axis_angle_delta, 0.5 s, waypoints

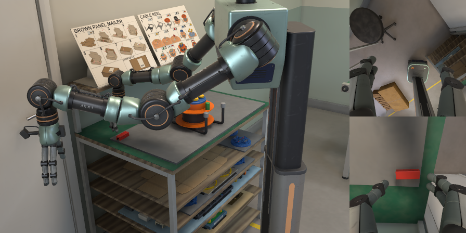R 546 -464 79, 1 0 -100, 57 82 0, 81, tips 0 -50 146, 12 48 146, -12 48 147. L 657 236 269, 0 0 -100, 0 -100 0, 126, tips 0 75 145, 12 -74 147, -12 -74 147. Base. Camera 313 1246 853, -1 -92 -40, -100 3 -4

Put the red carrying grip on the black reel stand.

right position: -0.1 -0.2 -4.5; rotation: -0.14 0.22 -0.96 1.6; gripper: 8.2; thumb: 0.0 0.0 0.0; index: 0.0 0.0 0.0; middle: 0.0 0.0 0.0
left position: 0.0 0.0 0.0
